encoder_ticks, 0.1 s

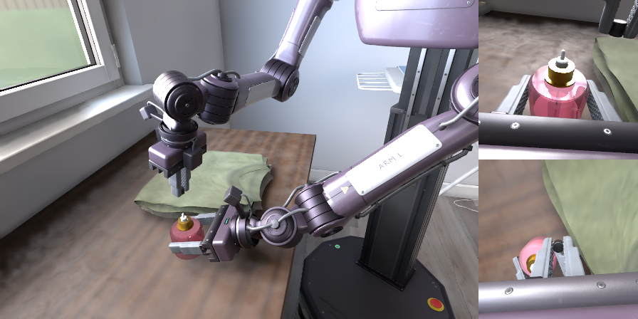R joints 23 12 -20 83 25 -103 66, 558 -247 119, 4 -21 -98, -97 -25 1, 13. L joints 41 -8 -86 28 11 21 -129, 591 -201 41, 52 -81 -25, -84 -54 0, 67. Torso joints 790. Base. Camera 772 209 449, -56 -67 -49, -74 67 -7
2309,2179,1818,2994,2333,873,2795,13,2512,1955,1065,2365,2177,2287,577,67,790,0,0,2048

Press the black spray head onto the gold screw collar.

2357,2136,1786,2930,2321,896,2800,0,2512,1955,1065,2365,2178,2285,576,57,790,0,0,2048
